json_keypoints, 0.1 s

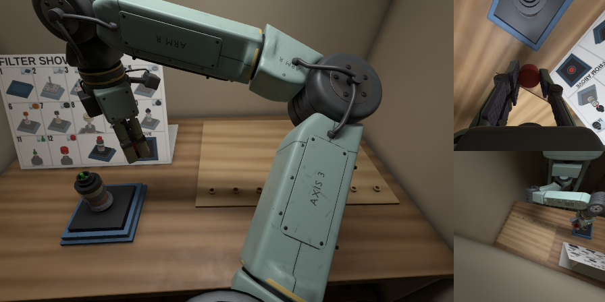R 584 174 159, 1 0 -100, 83 55 0, 30. Base. Head -3 43. Camera 238 -4 465, 72 -4 -69, -5 -100 0
{"arm": {"points": [582.9, 174.0, 279.3, 562.6, 159.7, 159.2, 604.5, 187.4, 159.3]}, "base": [0.0, 0.0, 0.000], "head": [-0.050, 0.759]}

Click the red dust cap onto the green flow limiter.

{"arm": {"points": [552.2, 221.5, 296.7, 537.8, 206.6, 176.8, 566.8, 235.6, 176.7]}}
